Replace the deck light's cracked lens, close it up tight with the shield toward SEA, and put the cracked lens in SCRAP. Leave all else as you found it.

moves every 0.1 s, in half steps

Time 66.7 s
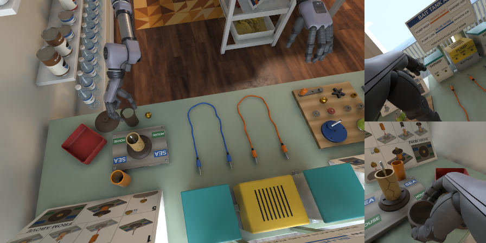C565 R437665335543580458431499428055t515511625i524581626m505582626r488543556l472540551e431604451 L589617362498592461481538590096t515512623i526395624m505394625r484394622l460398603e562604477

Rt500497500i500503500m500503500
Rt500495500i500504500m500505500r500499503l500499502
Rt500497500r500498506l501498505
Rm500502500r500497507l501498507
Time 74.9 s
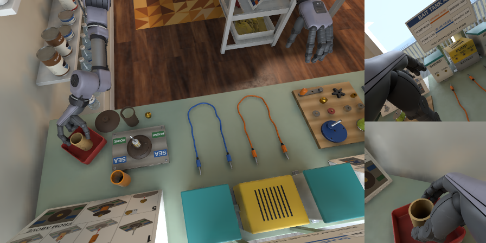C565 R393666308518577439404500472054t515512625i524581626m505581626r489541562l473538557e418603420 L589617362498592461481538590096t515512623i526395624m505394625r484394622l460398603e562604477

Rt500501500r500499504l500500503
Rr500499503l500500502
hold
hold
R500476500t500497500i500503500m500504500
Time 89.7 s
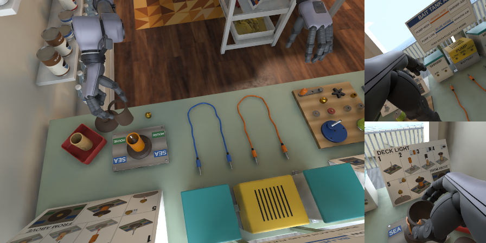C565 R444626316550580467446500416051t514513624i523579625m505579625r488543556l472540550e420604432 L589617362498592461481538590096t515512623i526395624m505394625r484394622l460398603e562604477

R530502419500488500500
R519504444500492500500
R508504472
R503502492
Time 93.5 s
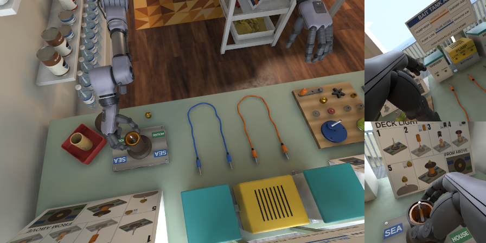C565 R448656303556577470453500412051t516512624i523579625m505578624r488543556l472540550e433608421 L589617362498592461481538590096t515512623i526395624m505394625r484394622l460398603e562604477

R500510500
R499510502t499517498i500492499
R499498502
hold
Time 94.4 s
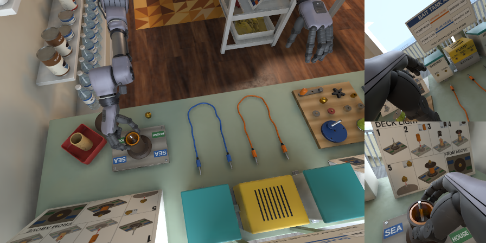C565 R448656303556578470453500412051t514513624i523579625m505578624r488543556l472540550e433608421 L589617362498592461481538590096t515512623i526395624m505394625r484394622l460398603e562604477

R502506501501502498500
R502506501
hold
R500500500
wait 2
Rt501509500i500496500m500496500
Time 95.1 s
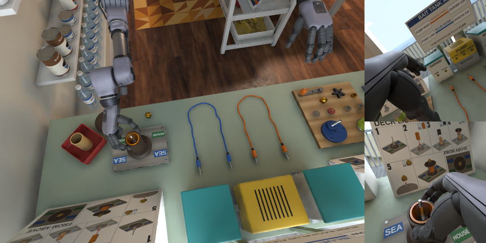C565 R448657303556577470452501412053t513511624i523580625m505579625r488543556l472540550e433608421 L589617362498592461481538590096t515512623i526395624m505394625r484394622l460398603e562604477

Rt500501500i500499500m500499500
Rt500499500i500501500m500501500
hold
Rt500499500i500501500m500501500
Ri500501500m500501500
Rt500495500i500505500m500505500
Rt501497500m500505500r500498505l500499504
Rr500499505l501498506
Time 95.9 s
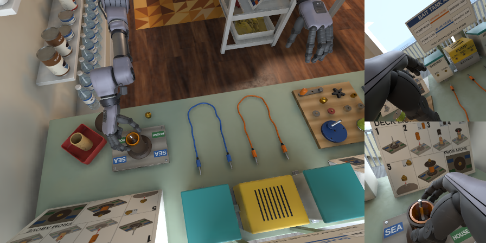C565 R448657304556577470452501412062t514507624i524584625m505584625r488542557l472540551e433608421 L589617362498592461481538590096t515512623i526395624m505394625r484394622l460398603e562604477

Rt501500500m500502501r500499505l501498506
R496490502t501498500i500503500m500503501r500499505l500499505
R486470508r500499505
R474450514m500502500l500500502
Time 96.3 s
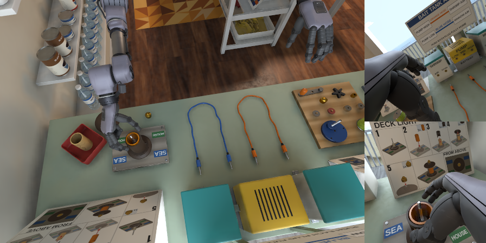C565 R447654304556577470452501412067t515506624i524587625m505587625r489540564l473538558e431607422 L589617362498592461481538590096t515512623i526395624m505394625r484394622l460398603e562604477

R463436521
R458440525504502505500t500504500i500496500m500496500
R457462530511506512500t500508500i499493500m500492500
R462488533515512517500t500510500i499490500m500489500
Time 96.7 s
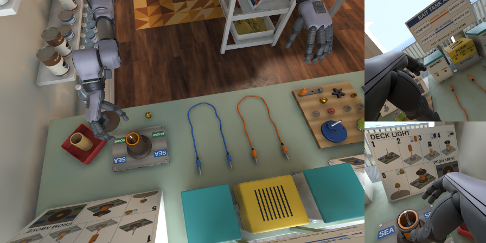C565 R438643310552581472450502414060t515509624i524584625m505584625r489540566l473538559e420604427 L588617362498592461481538590096t515512623i526395624m505394625r484394622l460398603e563604477

R460504536518516523500t500502500i500499500m500499500
R458516537519516526500t500507499i500496499m500497499r500500499l500500499
R458520537520516524500t500501500i500498500m500497500r500500501l500500501
R458520540520516524500t500503500i500496500
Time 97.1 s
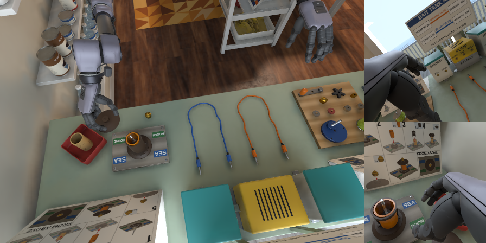C565 R428646318534592479439504421047t515516624i523578625m505578625r489540565l473538559e419603430 L589617362498592461481538590096t515512623i526395624m505394625r484394622l460398603e562604477

R458520540521516527500t500505500i500497500m500497500r500499500l500499500
R459524538521516527500t500501500i500499500m500499500r500500499l500500499
R461526535520516524500t500502500i500499500m500498500
R461538535518514523500t500499500m500501500r500500501l500501500
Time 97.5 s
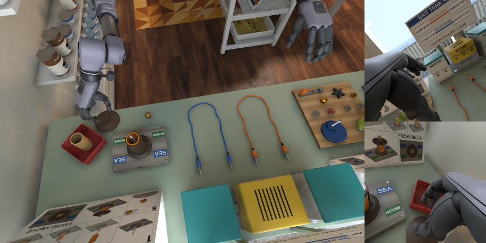C565 R419651327514599490429503429043t515518624i523576625m505576625r489540565l473538559e422604432 L589617362498592461481538590096t515512623i526395624m505394625r484394622l460398603e562604477

R461558532516512520500t500499500m500501500r500500501l500500501
R466564528514510516500
R478552519508506510500i500501500
R488536511506504506500
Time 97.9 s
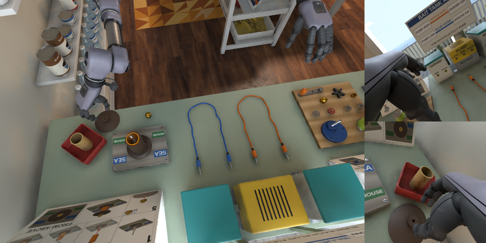C565 R411663334502600499424501435044t515517624i523576625m505576625r489540566l473538560e425605432 L589617362498592461481538590096t515512623i526395624m505394625r484394622l460398603e562604477

R494516506
R498504499499500502500
R500500500
hold
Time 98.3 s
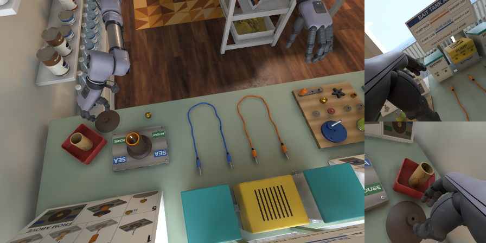C565 R410665334500600500424500435044t515517624i523577625m505576625r489540566l473538560e426606432 L589617362498592461481538590096t515512623i526395624m505394625r484394622l460398603e562604477

R500508500
R500522500
R501534498t500503500i500497500m500496500
R500544500t500505500i500496500m500495500
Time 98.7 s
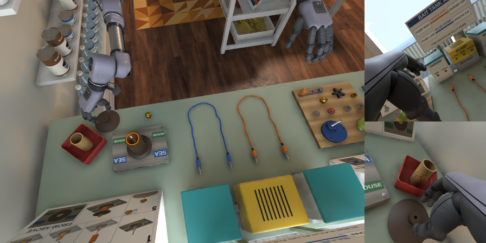C565 R410669334500600500424500435043t515518624i523576625m505576625r489540566l473538560e427606431 L589617362498592461481538590096t515512623i526395624m505394625r484394622l460398603e562604477

R500544500i500496500
R500534500t500504500i500499500r500500499l500500499
R501520498t501511498i500495499m500495498r500500497l500500498
R500508500t500499500i500501500m500499500r500500499l500500499
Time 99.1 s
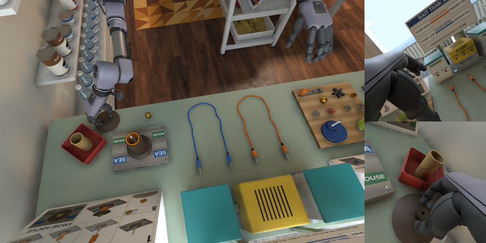C565 R410676334500600500424500435031t515525624i523572625m505570625r489540565l473538559e430607430 L589617362498592461481538590096t515512623i526395624m505394625r484394622l460398603e562604477

Rt500497500i500500501m500501500r500500501l500500501
Ri500501501
R500500500t500503500i500497500m500497500
Ri499494500
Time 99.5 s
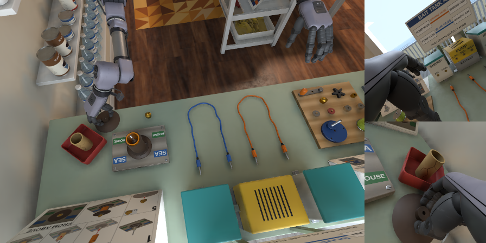C565 R410677334500600500424500435033t515523624i523571626m505570625r489540566l473538560e430607430 L589617362498592461481538590096t515512623i526395624m505394625r484394622l460398603e562604477

Rm500496501
Rt500503501i499495500m500496501
Ri499494499m500495500
Rt500503500i499494499m500494499
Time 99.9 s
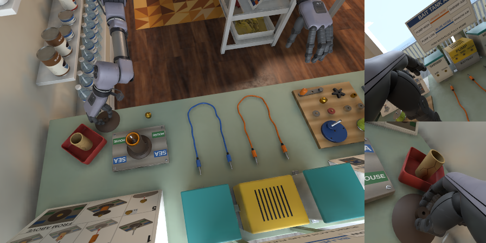C565 R410677334500600500424500435023t515527625i522565626m505565626r489540566l473538560e430607430 L589617362498592461481538590096t515512623i526395624m505394625r484394622l460398603e562604477

Rt500505498i500497499m500497498
Rt501516495i500494498m500494497r500500498l500500498
Rt502525492i499490497m500491496r500500497
R500500500t503526491i499488496m500489495r500500497l500500497
Ri499487496m500488495r500500497
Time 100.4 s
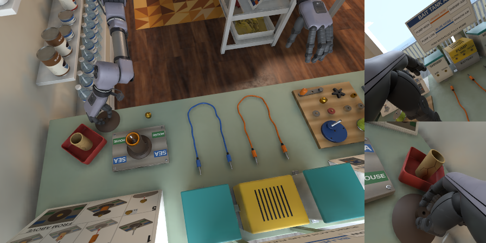C565 R410677334500600500424500435019t515529624i522564625m505564625r489540563l473538558e430607430 L589617362498592461481538590096t515512623i526395624m505394625r484394622l460398603e562604477

Rr500500497l500500498
Rr500500497l500500498
Rr500500497l500500498
hold
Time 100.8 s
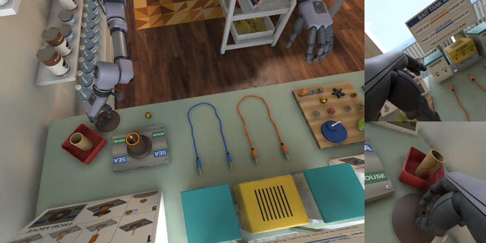C565 R410677334500600500424500435019t515530624i522564625m505564625r489540560l473538555e430607430 L589617362498592461481538590096t515512623i526395624m505394625r484394622l460398603e562604477

R500490500r500501497l500501498
R500472500
R498446499
R498418499r500501499l500501498
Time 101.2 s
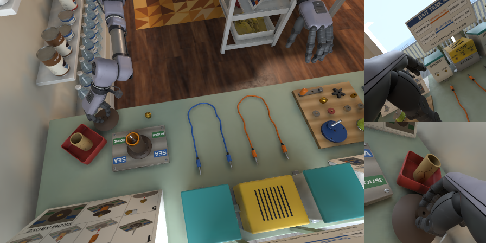C565 R410671334500600500424500435019t515530624i522564625m505564625r488541557l473538553e428606431 L589617362498592461481538590096t515512623i526395624m505394625r484394622l460398603e562604477

R502400497
R510392492
R523402482502494501500
R539418468502484501500
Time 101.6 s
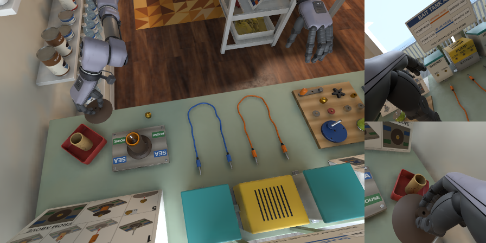C565 R413649332500600500425500434019t515530624i522564625m505564625r488542556l472539551e424605431 L588617362498592461481538590096t515512623i526395624m505394625r484394622l460398603e562604477

R557438455501474498500
R570460445501468498500
R581474435500464500500
R588482432500464500500
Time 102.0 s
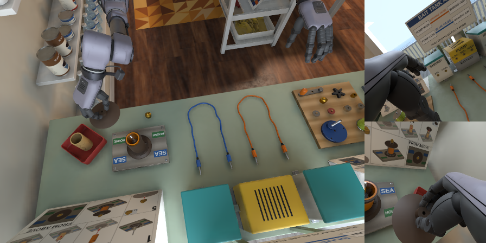C565 R427639321500600500441500419019t515530624i522564625m505564625r488542556l472539551e435608421 L589617362498592461481538590096t515512623i526395624m505394625r484394622l460398603e562604477

R589488434500464500500
R588496432500466500500
R575504441498472499500
R557508455498482499500
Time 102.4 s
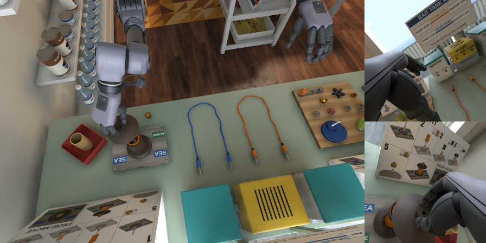C565 R445638307500600501463501407019t515530624i522564625m505564625r488542556l472539551e451608409 L589617362498592460481538590096t515512623i526395624m505394625r484394622l460398603e562604477

R534508476500490500500
R515504491
hold
R497500501498500499500
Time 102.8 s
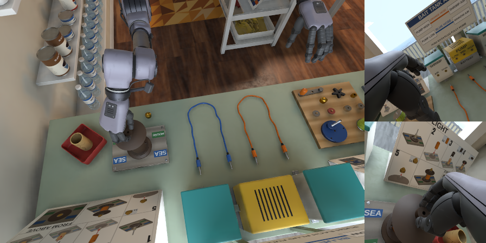C565 R450640304500600501467501406019t515530624i522564625m505564625r488542556l472539551e455608406 L589617362498592461481538590096t515512623i526395624m505394625r484394622l460398603e562604477

R498498499
hold
hold
R500500500
R498504499
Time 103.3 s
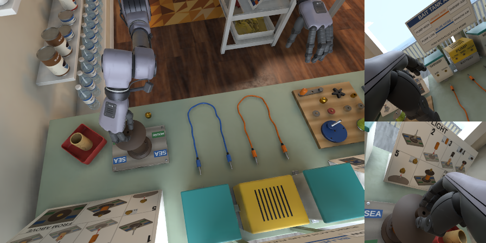C565 R450640303500600500467500406019t515530624i522564625m505564625r488542556l472539551e455608406 L589617362498592461481538590096t515512623i526395624m505394625r484394622l460398603e562604477

R498508499
R498510499
R500510500
R500510500
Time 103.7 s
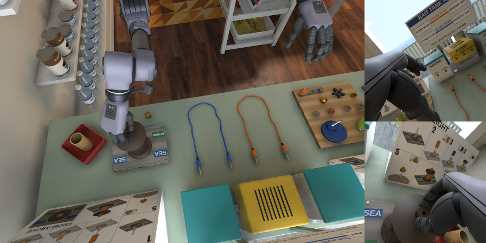C565 R449642303500600500467500406019t515530624i522564625m505564625r488542556l472539551e454608406 L589617362498592461481538590096t515512623i526395624m505394625r484394622l460398603e562604477

R500510500
R500510500i499486495m500489496r500501499l500501499
R500510500
R500510500
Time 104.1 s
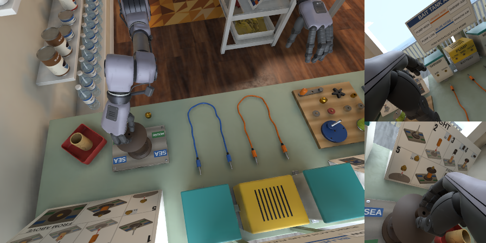C565 R449644303500600500467500406019t515530624i522564625m505564625r488543555l472540551e454608407 L589617362498592461481538590096t515512623i526395624m505394625r484394622l460398603e562604477

R500510500
R500510500
R500510500
R500508500
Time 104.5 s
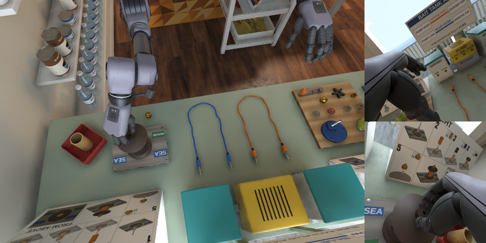C565 R449646303500600500467500406019t515530624i522564625m505564625r488543555l472540550e454608407 L589617362498592461481538590096t515512623i526395624m505394625r484394622l460398603e562604477

R500508500
R500510500
R500510500
R500510500
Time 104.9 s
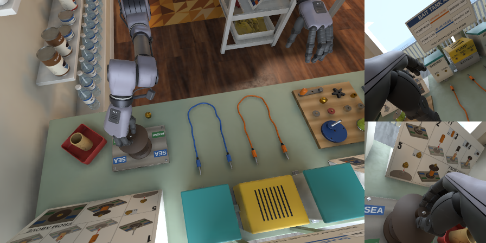C565 R449649303500600500467500406019t515530624i522564625m505564625r488543555l472540550e454608407 L589617362498592461481538590096t515512623i526395624m505394625r484394622l460398603e562604477

R500508500
R500506500
hold
hold
Rt502519494i499490497m500492497
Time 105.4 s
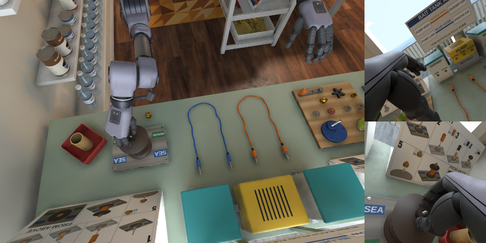C565 R449650303500600500467500406019t515529624i522564625m505564625r488543555l472540550e454608407 L589617362498592461481538590096t515512623i526395624m505394625r484394622l460398603e562604477

Rt501506498i500497499m500497499
Rt500499500i500501500m500501500
hold
Ri500501500m500501500
Rt500500499m500501500
Rt500498500i500503500m500503500
Rt500495500i501506500m500506500r500499503l500499503
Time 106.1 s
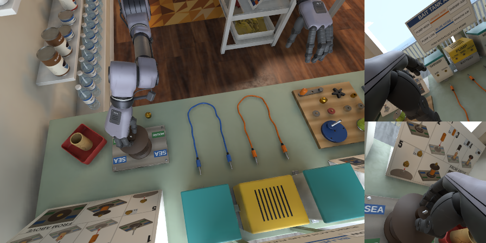C565 R449650303500600500467500406026t515526624i522567625m505567625r488543555l472540550e454608407 L589617362498592461481538590096t515512623i526395624m505394625r484394622l460398603e562604477

Rr500499505l501498505
Ri500502500m500503500r500499505l501497506
R500496500i500501500r500499505l500499505
R500478500t500496500i500503500m500503500r500499505l500500504
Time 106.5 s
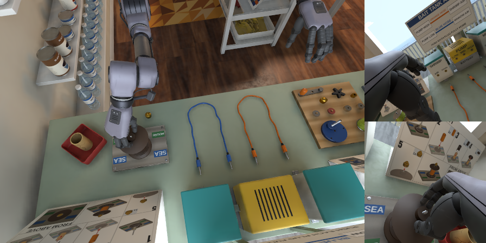C565 R449649303500600500467500406034t515522624i523571625m505572625r489541562l473538557e454608407 L589617362498592461481538590096t515512623i526395624m505394625r484394622l460398603e562604477

R499458502r500499505
R501450510
R504454524500496500500
R507474549502488501500
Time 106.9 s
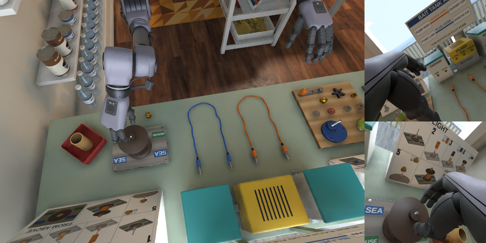C565 R450639307500600500469500405040t515519624i523574625m505574625r489540566l473538559e454608409 L589617362498592461481538590096t515512623i526395624m505394625r484394622l460398603e562604477

R511492573502482501500
R513504591501480498500
R515508600501478498500
R512518593500476500500
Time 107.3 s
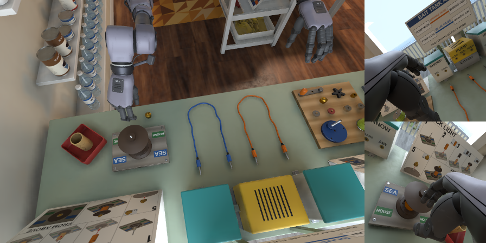C565 R453640327500600500485500401040t515519624i523574625m505574625r489540566l473538559e455610427 L589617362498592461481538590096t515512623i526395624m505394625r484394622l460398603e562604477

R513534588500476500500
R508556566500486500500
R507576545501494498500
R505590522
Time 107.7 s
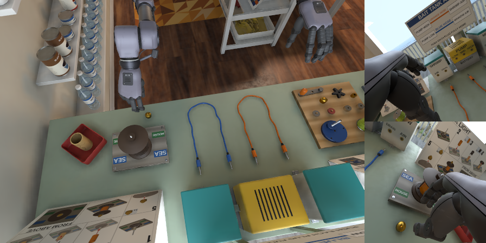C565 R455653339500600500494500400040t515519624i523574625m505574625r489540566l473538559e455608444 L589617362498592461481538590096t515512623i526395624m505394625r484394622l460398603e562604477

R500592507
R499578502
R500552500
R500528500
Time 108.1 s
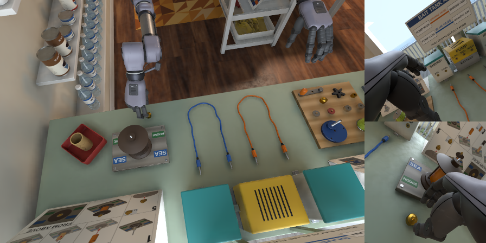C565 R455668340500600500494500400040t515519624i523574625m505574625r489540566l473538559e454608444 L589617362498592461481538590096t515512623i526395624m505394625r484394622l460398603e562604477

hold
hold
hold
R500514500
R500530500t500502500i500498500m500498500
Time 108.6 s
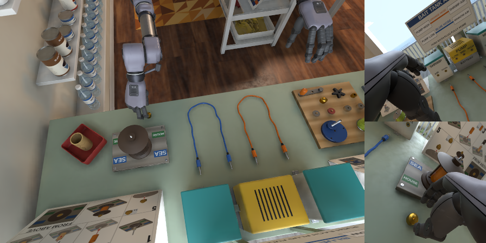C565 R455670340500600500494500400040t515519624i523574625m505574625r489540566l473538559e453608444 L589617362498592461481538590096t515512623i526395624m505394625r484394622l460398603e562604477

R502540501t500501500i500499500m500499500
R502544501t500506500i500497500m500497499r500500499
R500540500t500501500i500499500m500498500r500499500
R500528500m500499500
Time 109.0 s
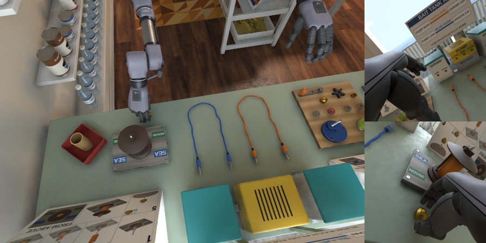C565 R455679340500600500494500400034t515523624i523572625m505572625r489540565l473538559e453608442 L589617362498592461481538590096t515512623i526395624m505394625r484394622l460398603e562604477

R500514500t501507499i500496499m500496499r500500499l500500499
Rt500500501i500499500m500499500r500501500l500500501
Rt500502500i500499500m500499500
Rt500507499i500496500m500496500r500500498l500500498
